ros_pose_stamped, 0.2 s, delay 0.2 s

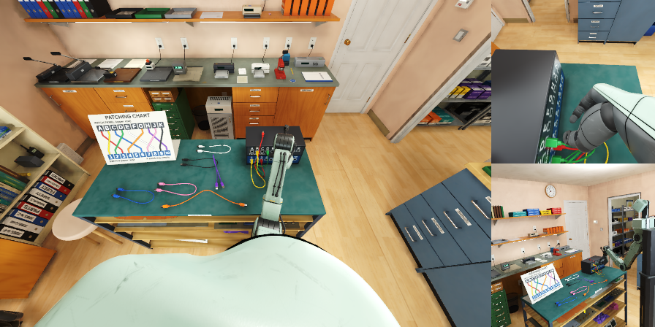R 672 188 989, 26 63 -73, 22 -77 -59, 9, tips 19 36 149, 21 76 150, 8 52 90, -13 48 80. Base. Head 30 52. Camera 95 38 1676, 53 31 -79, 50 -87 0
pose: {position: {x: 0.6720, y: 0.1877, z: 0.9887}, orientation: {x: -0.927, y: -0.061, z: -0.164, w: 0.331}}
gripper: {position: 0.0090}
thumb: {thumb_x: 0.0195, thumb_y: 0.0361, thumb_z: 0.1491}
index: {index_x: 0.0207, index_y: 0.0759, index_z: 0.1498}
middle: {middle_x: 0.0081, middle_y: 0.0524, middle_z: 0.0896}
ring: {ring_x: -0.0134, ring_y: 0.0482, ring_z: 0.0796}
base: {forward: 0.0000, left: 0.0000, turn_left: 0.000}
head: {pan: 0.523, tilt: 0.907}

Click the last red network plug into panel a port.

pose: {position: {x: 0.6655, y: 0.2060, z: 1.0336}, orientation: {x: -0.945, y: -0.130, z: -0.209, w: 0.216}}
thumb: {thumb_x: 0.0193, thumb_y: 0.0362, thumb_z: 0.1491}
index: {index_x: 0.0202, index_y: 0.0759, index_z: 0.1500}
middle: {middle_x: 0.0081, middle_y: 0.0524, middle_z: 0.0898}
ring: {ring_x: -0.0133, ring_y: 0.0482, ring_z: 0.0797}
base: {forward: 0.0002, left: 0.0000, turn_left: 0.001}
head: {pan: 0.522, tilt: 0.907}
